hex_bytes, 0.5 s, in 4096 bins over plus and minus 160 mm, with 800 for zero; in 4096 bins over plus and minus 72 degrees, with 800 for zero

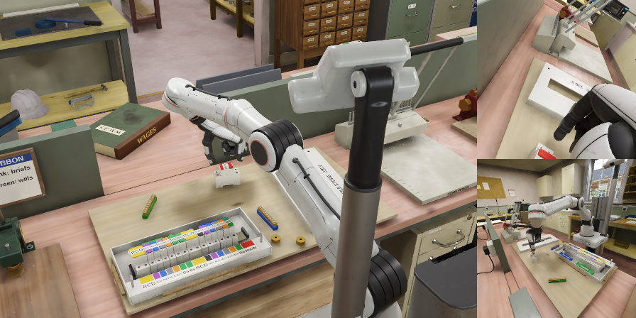R -62 883 1405, -2 100 9, 98 0 20, 43, tips 21 22 177, 21 111 179, 9 62 105, -14 57 94, -30 55 85. Base. Camera 1009, -1 53 85, 100 3 0

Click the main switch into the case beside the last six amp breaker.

7EE8028967FF8027FBB9E8018408008007C77F3800800800800800800800800800800800800
